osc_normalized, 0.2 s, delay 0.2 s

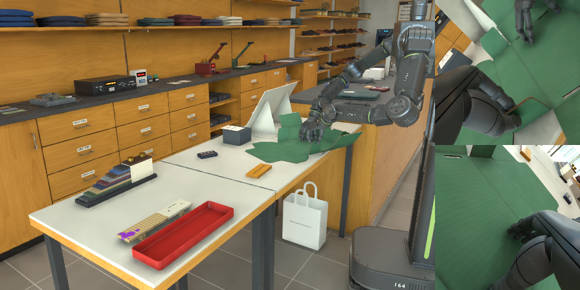R 484 -61 813, 2 3 -100, 44 90 4, 81, tips 12 -10 103, 18 89 104, 3 90 105, -10 90 102, -23 87 86. L 431 162 864, 4 -3 -100, -79 61 -5, 2, tips 13 -29 105, 17 -44 106, 4 -44 106, -10 -44 103, -23 -45 92. Base. Camera 298 1811 1372, 34 -89 -31, -94 -35 -3

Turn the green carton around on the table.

[0.000, 0.000, 0.000, 0.000, 0.000, 0.000, -1.00, 0.000, 0.000, 0.000, 0.000, 0.000, 0.000, 0.000, 0.000, 0.000, 0.000, 0.000, 0.000, 0.000, 0.000, 0.000, -0.065, -0.083, 0.022, 0.113, -0.079, -0.015, 1.00, 0.024, -0.152, -0.091, -0.012, 0.083, -0.040, 0.006, 0.039, -0.028, 0.004, 0.007, -0.015, 0.000, 0.000, 0.000, 0.000, 0.000, 0.000]
